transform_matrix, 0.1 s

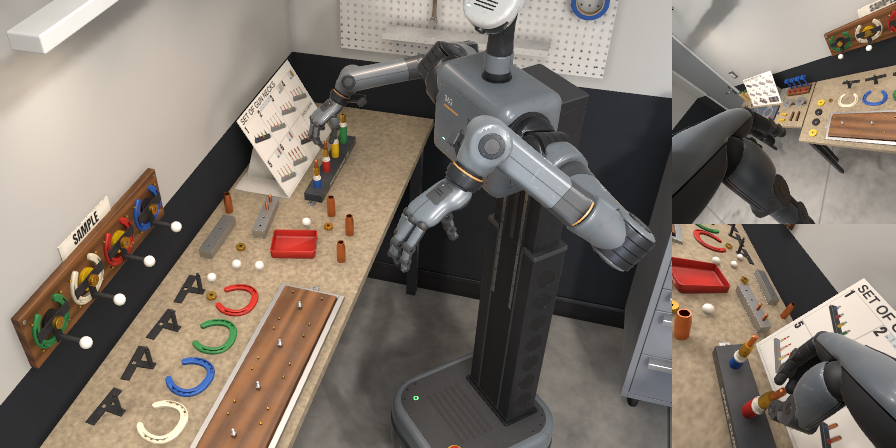R 204 -625 1002, -2 1 -100, 100 -8 -2, 19, tips 17 29 123, 25 64 124, 6 64 125, -13 40 66. L 472 380 1430, 0 0 -100, -100 0 0, 96, tips 17 13 122, 29 -106 123, 6 -107 125, -18 -107 121. Base. Camera 1051 1259 2318, -33 -71 -63, -90 44 -3
right matrix: 0.076 0.997 -0.015 0.204 0.997 -0.076 0.008 -0.625 0.007 -0.016 -1.000 1.002; gripper: 0.019; thumb: 0.017 0.029 0.123; index: 0.025 0.064 0.124; middle: 0.006 0.064 0.125; ring: -0.013 0.040 0.066
left matrix: -0.001 -1.000 0.000 0.472 -1.000 0.001 -0.001 0.380 0.001 0.000 -1.000 1.430; gripper: 0.096; thumb: 0.017 0.013 0.122; index: 0.029 -0.106 0.123; middle: 0.006 -0.107 0.125; ring: -0.018 -0.107 0.121
base: 0.000 0.000 0.000

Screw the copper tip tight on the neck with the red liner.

right matrix: -0.352 0.936 -0.012 0.206 0.936 0.352 0.014 -0.625 0.018 -0.007 -1.000 1.003; middle: 0.006 0.064 0.124; ring: -0.013 0.040 0.067
left matrix: 0.000 -1.000 0.000 0.472 -1.000 0.000 0.000 0.380 0.000 0.000 -1.000 1.430
